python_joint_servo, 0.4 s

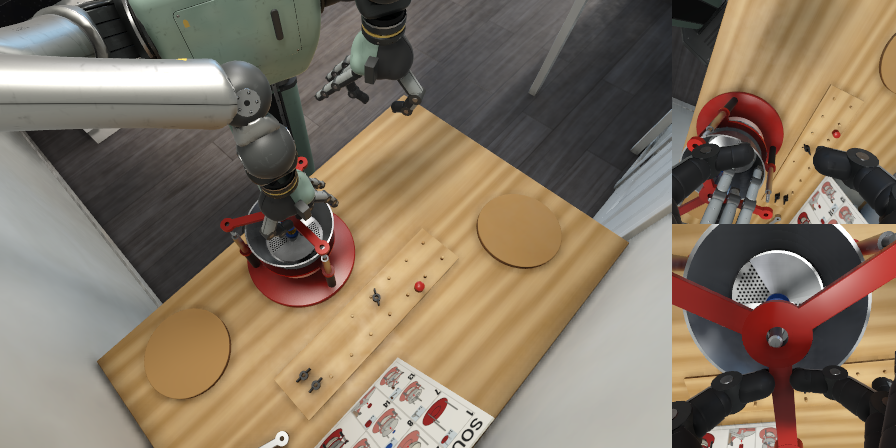R joints 124 17 -110 116 -66 27 76, 427 -35 226, -3 1 -100, -38 93 2, 10, tips 0 -16 129, 23 87 141, 0 12 131, -23 77 145. L joints 150 42 -108 135 -75 46 47, 345 171 353, 0 0 -100, 71 70 0, 40, tips 0 29 129, 23 -102 129, 0 -28 130, -23 -102 129. Torso joints 779. Base. Camera 766 -39 873, -42 10 -90, 37 93 -7
right.servo_j([2.169, 0.299, -1.928, 2.018, -1.153, 0.469, 1.326])
right.gripper.move(0.010)
right.move_thumb(0.000, -0.016, 0.129)
right.move_index(0.023, 0.087, 0.141)
right.move_middle(0.000, 0.012, 0.131)
right.move_ring(-0.023, 0.077, 0.145)
left.servo_j([2.611, 0.733, -1.890, 2.360, -1.303, 0.810, 0.823])
left.gripper.move(0.040)
left.move_thumb(0.000, 0.029, 0.129)
left.move_index(0.023, -0.102, 0.129)
left.move_middle(0.000, -0.028, 0.130)
left.move_ring(-0.023, -0.102, 0.129)
torso.move(0.779)
base.move(0.000, 0.000, 0.000)

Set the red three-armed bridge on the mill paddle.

right.servo_j([2.148, 0.295, -1.938, 2.018, -1.146, 0.446, 1.327])
right.gripper.move(0.000)
right.move_thumb(0.000, 0.005, 0.115)
right.move_middle(0.000, -0.020, 0.101)
left.move_thumb(0.000, 0.029, 0.128)
left.move_index(0.023, -0.102, 0.130)
left.move_middle(0.000, -0.029, 0.131)
left.move_ring(-0.023, -0.103, 0.130)
